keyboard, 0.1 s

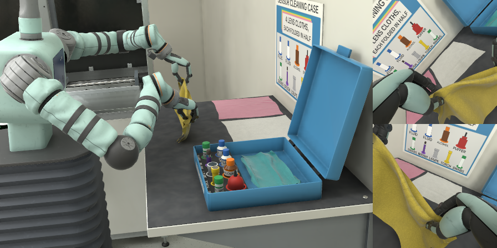R -30 506 1436, -3 89 45, 99 -2 11, 0, tips 14 38 103, 18 48 106, 3 44 103. L -40 415 1571, 4 100 0, -100 4 -8, 0, tips 15 -38 102, 18 -49 105, 4 -43 103. Base. Camera 591, -2 34 94, 100 7 0

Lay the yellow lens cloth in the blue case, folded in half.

R> r8 s4 k2
